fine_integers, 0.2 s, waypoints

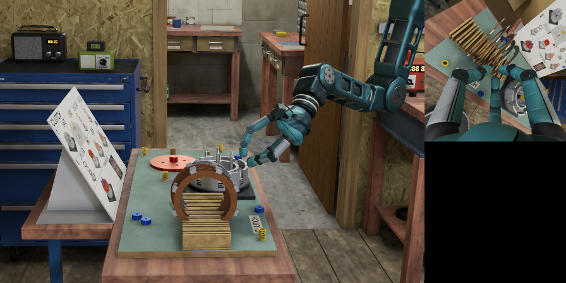R 509 306 177, 74 6 -67, 28 -93 23, 16, tips 0 -17 153, 14 8 152, -14 8 152. Base. Camera 581 1654 597, 1 -96 -27, -100 -2 2
50939,30601,17715,27327,5488,12408,1567,0,-1663,15263,1376,794,15231,-1376,794,15247,0,0,0

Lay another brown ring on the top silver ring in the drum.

52558,35077,17264,28918,2085,12246,1681,0,-1698,15276,1413,873,15256,-1438,815,15276,-3,0,1
